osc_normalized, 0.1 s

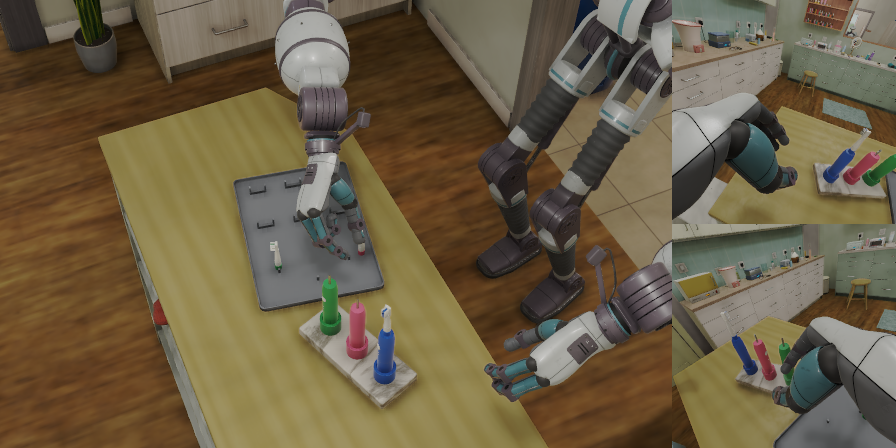R 848 208 173, -15 64 -76, 97 24 1, 12, tips 22 35 153, 23 81 154, 9 54 92. L 809 582 229, 26 -62 -74, -92 -38 0, 39, tips 22 -28 153, 29 -87 155, 6 -88 155. Camera 1483 1081 1537, -36 -52 -77, -81 58 -1

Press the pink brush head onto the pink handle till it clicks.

[-0.049, -0.125, -0.064, -0.010, -0.003, 0.051, 0.80, 0.000, 0.000, 0.000, 0.000, 0.000, 0.000, 0.000, 0.000, 0.000, 0.000, 0.000, 0.000, 0.000, 0.000, 0.000, 0.34, 0.000, 0.000, 0.000, 0.000, 0.000, 0.000, 0.000, 0.000, 0.000]
